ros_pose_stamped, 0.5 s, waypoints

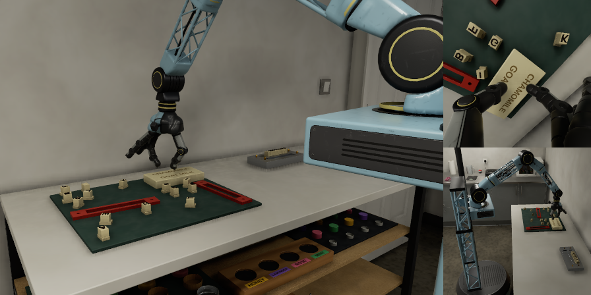R 816 -3 83, 5 2 -100, 93 37 6, 37, tips 0 -32 176, 30 125 157, 0 29 178, -30 125 157. Base. Camera -106 765 395, 64 -74 -21, -75 -66 2
pose: {position: {x: 0.8157, y: -0.0031, z: 0.0833}, orientation: {x: 0.561, y: 0.827, z: 0.023, w: 0.017}}
gripper: {position: 0.0375}
thumb: {thumb_x: 0.0000, thumb_y: -0.0320, thumb_z: 0.1758}
index: {index_x: 0.0303, index_y: 0.1245, index_z: 0.1569}
middle: {middle_x: 0.0000, middle_y: 0.0288, middle_z: 0.1782}
ring: {ring_x: -0.0303, ring_y: 0.1245, ring_z: 0.1570}
base: {forward: 0.0000, left: 0.0000, turn_left: 0.000}

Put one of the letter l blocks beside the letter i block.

pose: {position: {x: 0.8450, y: 0.1842, z: 0.0713}, orientation: {x: 0.470, y: 0.882, z: 0.024, w: 0.013}}
gripper: {position: 0.0372}
thumb: {thumb_x: 0.0000, thumb_y: -0.0320, thumb_z: 0.1760}
index: {index_x: 0.0303, index_y: 0.1243, index_z: 0.1574}
middle: {middle_x: 0.0000, middle_y: 0.0294, middle_z: 0.1782}
ring: {ring_x: -0.0303, ring_y: 0.1243, ring_z: 0.1573}
